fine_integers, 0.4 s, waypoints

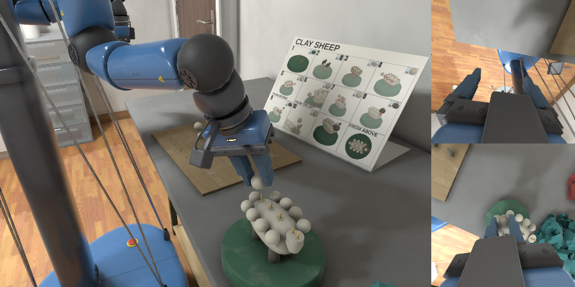R 292 -518 147, 39 1 -92, 65 -71 26, 26. L 177 216 201, -7 0 -100, 0 -100 0, 94. Base. Camera 59 -916 454, 32 82 -47, 92 -38 -4
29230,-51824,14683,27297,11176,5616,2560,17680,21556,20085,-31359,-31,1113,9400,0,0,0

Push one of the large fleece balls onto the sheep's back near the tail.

29207,-52106,14390,27276,11173,5547,114,17707,21555,20028,-31442,-19,985,9400,3,6,0
